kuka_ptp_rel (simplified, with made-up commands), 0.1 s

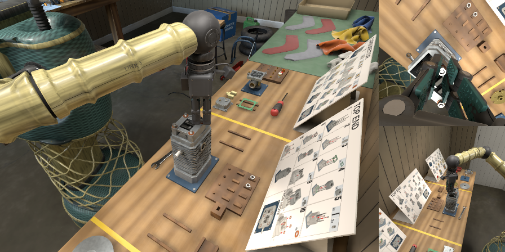R joints 122 44 76 100 -67 -95 -141, 723 -189 236, 0 0 -100, 27 -96 0, 13. Torso joints 463. Base. Camera 877 -678 655, -27 70 -66, 94 33 -4

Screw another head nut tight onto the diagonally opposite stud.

PTP_REL {A1 0.79, A2 -0.15, A3 -1.07, A4 0.00, A5 0.48, A6 0.54, A7 6.13}
GRIP(0.1)
